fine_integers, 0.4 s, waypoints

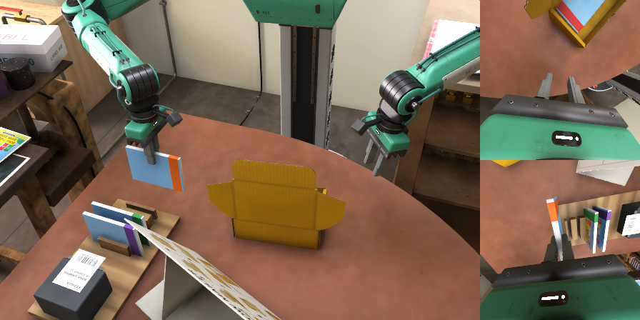R 633 -236 215, 6 -1 -100, 99 -9 6, 10. L 532 281 202, 2 -17 -99, -83 -56 8, 32. Base. Camera 1429 283 1011, -70 -26 -67, -29 96 -7
63282,-23616,21517,22913,20836,533,962,53151,28129,20191,26512,-14043,1429,3192,0,0,0

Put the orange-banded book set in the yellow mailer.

56853,-13053,20455,20759,19988,3706,19,53126,28108,20205,26515,-14045,1428,3192,8,-10,-2
